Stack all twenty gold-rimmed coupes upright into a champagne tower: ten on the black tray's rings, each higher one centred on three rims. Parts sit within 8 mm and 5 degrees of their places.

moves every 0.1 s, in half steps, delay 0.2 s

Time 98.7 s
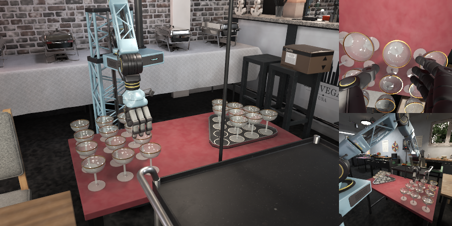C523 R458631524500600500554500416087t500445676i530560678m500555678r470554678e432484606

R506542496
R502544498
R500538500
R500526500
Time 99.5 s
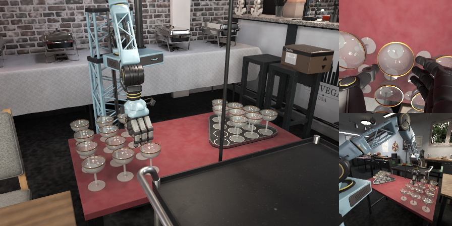C523 R459641523500600500554500416086t500445676i530560678m500555678r470554678e433490601

hold
Rt500509500i500494500m500494500
hold
Rt500509500i500494500m500494500
Rt500508500i500494500m500495500
Rt500507500i500494500m500495500
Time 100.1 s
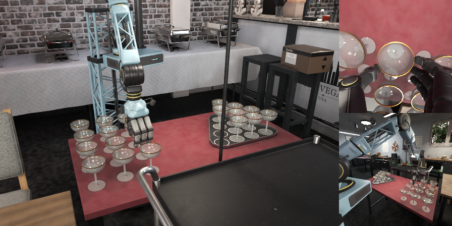C523 R459641523500600500554500416075t500452676i530555678m500550678r470554678e433490601

Rt500508499i500494500m500495500
Rt500509499i500494500m500496500
Rm500496500
Rt500508499m500496500
Rt500508499
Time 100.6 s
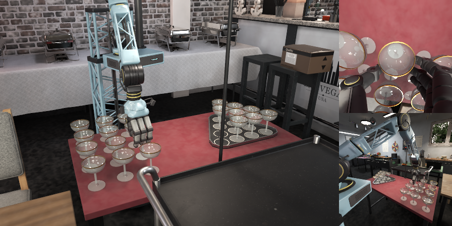C523 R459641523500600500554500416064t500457676i530552678m500545678r470554678e433490601

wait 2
R500488500
R502474502
R510458507
R523452515500502500500
R549460527502506500500
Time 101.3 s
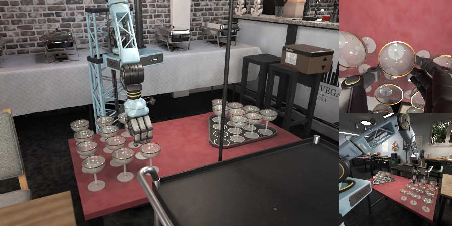C523 R459639523500600500554500416063t500458676i530553678m500545678r470554678e433489602

R572476542502510500500
R589488551500512500500
R595494555500512500500e555482525
R597496555500512500500e557486523
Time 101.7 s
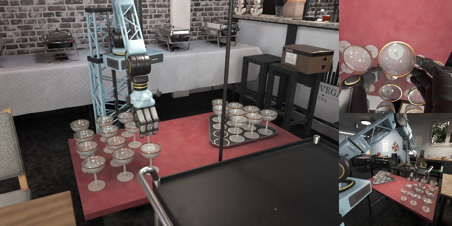C523 R468632528500600500551500414063t500458676i530553678m500545678r470554678e438483607

R599498555502512500500e559490523
R599498557502512500500e563490525
R599498559502512500500e561492527
R599498557500512500500e560494529
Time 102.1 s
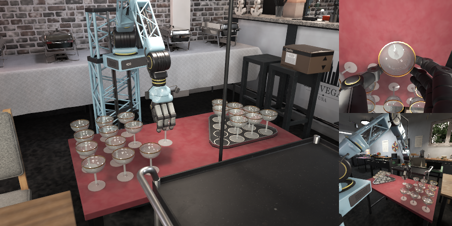C523 R487631539500600500543500410063t500458676i530553678m500545678r470554678e450480612

R599498555500512500500
R599496555500512500500
R597496557500512498500
R599498557500510498500
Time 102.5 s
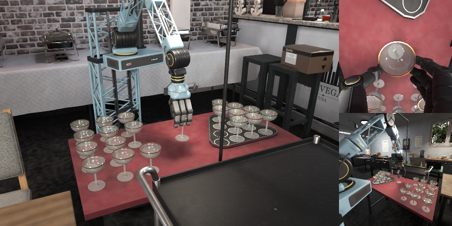C523 R507631551499600500535500406063t500458676i530553678m500545678r470554678e463479618

R599498557500510498500
R599498555500512500500
R597498555500512500500
R591500553500512500500
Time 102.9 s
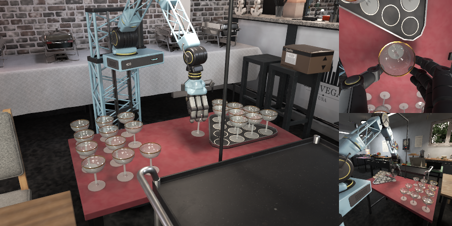C523 R527631563500600500528500404063t500458676i530553678m500545678r470554678e475479625

R583502549500510498500
R568506540500508498500
R552512531
R533516520
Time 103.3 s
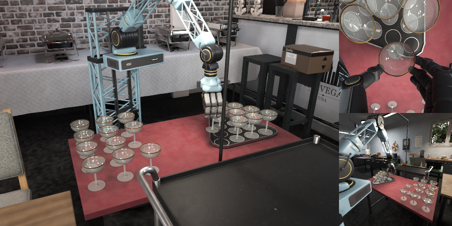C523 R546631573500600500519500402063t500458676i530553678m500545678r470554678e487481632

R518516509
R504514504
R500510500
R500506500
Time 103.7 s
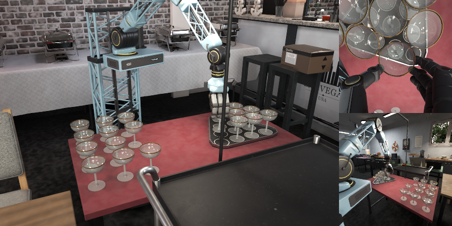C523 R554634578500600500518500402063t500458676i530553678m500545678r470554678e492483633

hold
hold
hold
R500502502498498498500
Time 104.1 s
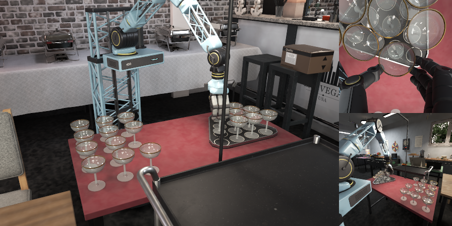C523 R554636578500600500518500402063t500458676i530553678m500545678r470554678e493484633

R502506502498496496500
R504510504498496496500
R504514502498496496500
R504518502
R502518502
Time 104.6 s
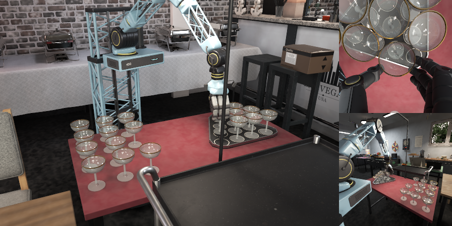C523 R554637578502600499520499402063t500458676i530553678m500545678r470554678e493484633

R502514500
R502510500
R500504500
hold
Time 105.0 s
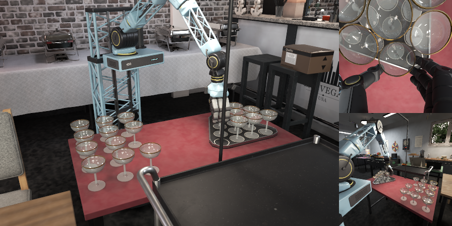C523 R555640579503600499521498402063t500458676i530553678m500545678r470554678e494486632

hold
Rt500492500i500506500m500506500
Rt500491501
Rt500491501i500506500
Rt500491500i500505500m500506500
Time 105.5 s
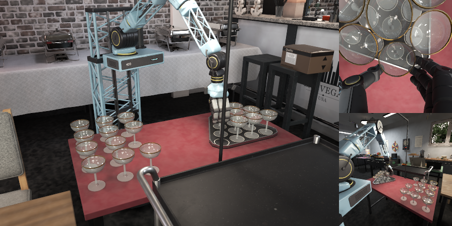C523 R555640579503600499521498402064t500458676i530554678m500545678r470554678e494486631

R500500500i500502500
Rt500495499i500501500
hold
Rt500499500
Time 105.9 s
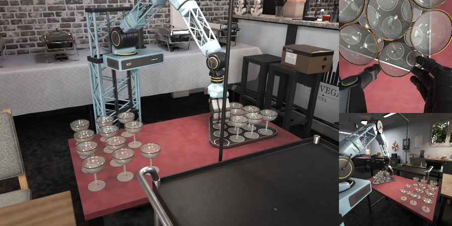C523 R555641579503600499521498402082t500447676i530560678m500553678r470554678e494487631

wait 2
R500488500
R498474500
R486458497500498500500
R468452492500496500500e462466500
